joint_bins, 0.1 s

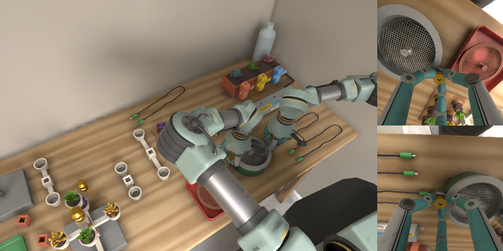R joints 84 25 -93 105 -130 104 157, 463 -80 72, 0 -1 -100, 34 94 0, 19, tips 0 -17 147, 14 11 146, -12 12 146. L joints 103 21 -121 104 -104 73 -147, 468 88 73, 0 0 -100, -91 42 0, 19, tips 0 16 146, 14 -9 146, -18 -6 147. Torso joints 369. Base. Camera 94 461 918, 54 -27 -80, -41 -91 3

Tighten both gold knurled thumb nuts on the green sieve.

128 128 128 128 128 128 128 33 128 125 129 131 130 129 126 131 129 128 128 128 128 128 128 128 34 128 131 129 130 126 129 124 127 129 128 128 128 128
